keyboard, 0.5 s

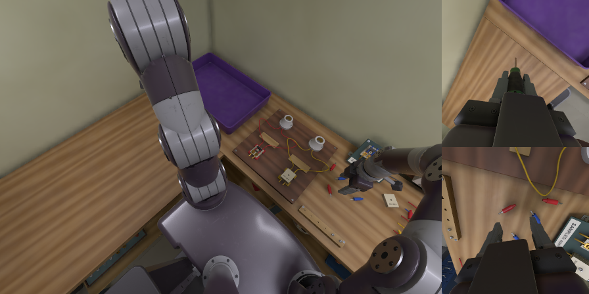R 483 691 214, 0 100 0, 38 0 92, 60. L -221 482 532, -13 96 26, 92 21 -33, 31. Base. Camera 749, 0 88 48, 100 0 0

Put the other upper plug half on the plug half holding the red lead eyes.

R> d119 s28 e40 L> x10
